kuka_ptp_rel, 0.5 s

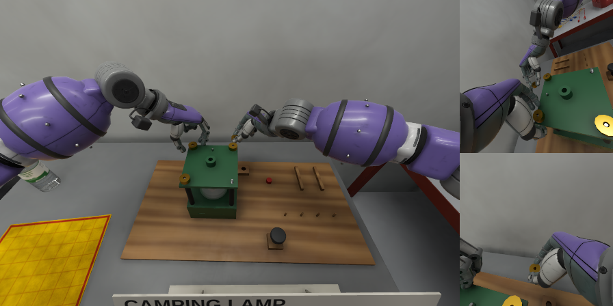R joints 101 39 -87 98 46 -40 90, 603 -19 905, 4 59 -81, 100 -7 0, 8, tips 16 31 124, 15 64 125, 7 44 65, -10 41 57. L joints 91 46 -59 103 77 -67 -5, 533 105 938, 0 0 -100, -57 82 0, 42, tips 15 -19 124, 24 -75 125, 7 -76 126, -10 -40 66. Torso joints 407. Base. Head 0 47. Camera 174 0 1287, 68 0 -73, 0 -100 0

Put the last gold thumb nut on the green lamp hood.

R: PTP_REL {A1 9.42, A2 8.35, A3 -1.49, A4 10.23, A5 35.92, A6 2.53, A7 -37.94}
R: GRIP(0.0)
R: SET_thumb({thumb_x -0.4, thumb_y 3.6, thumb_z -1.3})
R: SET_index({index_x -0.1, index_y -3.4, index_z -1.1})
R: SET_middle({middle_x 0.0, middle_y 1.0, middle_z -0.9})
R: SET_ring({ring_x 0.0, ring_y 1.1, ring_z -0.9})
L: PTP_REL {A1 0.01, A2 -0.01, A3 0.01, A4 -0.05, A5 0.02, A6 0.00, A7 -0.04}
L: GRIP(42.2)
